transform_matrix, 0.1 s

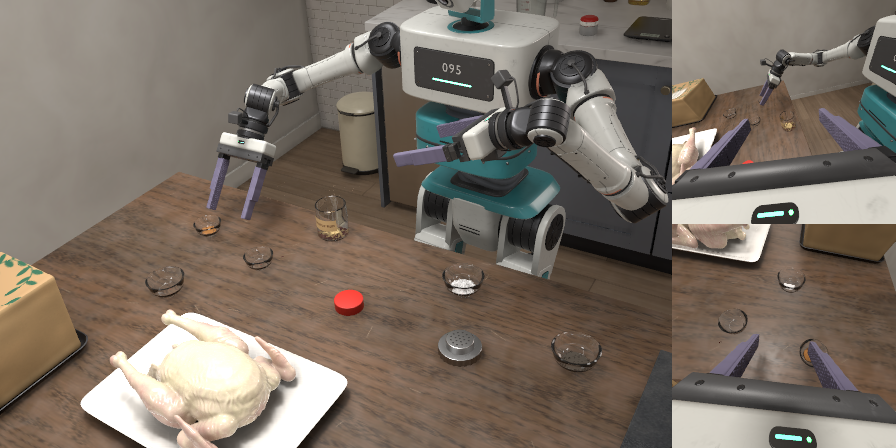R 580 -317 79, 64 8 -77, 12 -99 0, 91. L 441 123 291, 0 -92 -38, -100 1 -2, 128. Base. Camera 1397 788 892, -61 -58 -55, -64 76 -10
right matrix: 0.761 0.122 0.637 0.580 0.094 -0.993 0.077 -0.317 0.641 0.001 -0.767 0.079; gripper: 0.091
left matrix: -0.021 -1.000 0.002 0.441 -0.380 0.006 -0.925 0.123 0.925 -0.020 -0.380 0.291; gripper: 0.128
base: 0.000 0.000 0.000

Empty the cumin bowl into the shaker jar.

right matrix: 0.767 -0.095 0.635 0.568 -0.071 -0.995 -0.063 -0.350 0.638 0.003 -0.770 0.079
